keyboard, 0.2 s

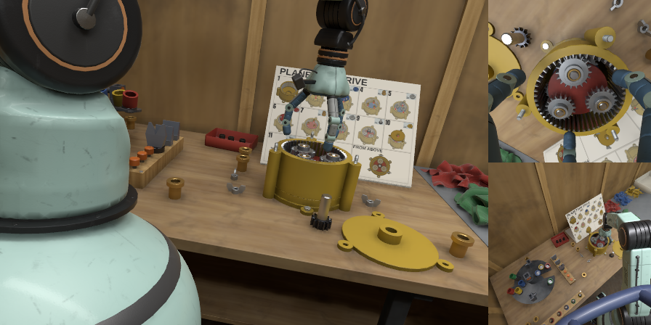R 181 187 716, 0 100 0, -16 0 99, 113, tips 0 -66 147, 55 32 147, -55 32 146. Base. Camera 342, 4 35 94, 99 -12 0

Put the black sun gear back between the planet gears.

> d1 r1 s12 e2 x9 thumb 0 3 0 index -2 -1 0 middle 2 -2 0
